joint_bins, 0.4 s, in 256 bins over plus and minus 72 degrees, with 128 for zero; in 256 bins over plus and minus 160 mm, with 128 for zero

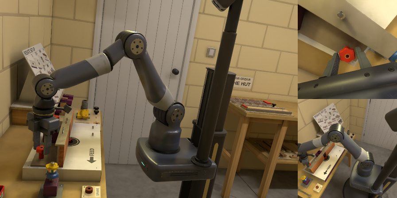R joints -16 46 67 0 67 -25, 578 146 86, 0 0 -100, -66 75 0, 42. Torso joints 485. Base. Camera 540 1042 542, -33 -91 -26, -94 30 15

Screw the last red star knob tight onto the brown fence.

128 128 128 128 128 43 97 128 128 128 128
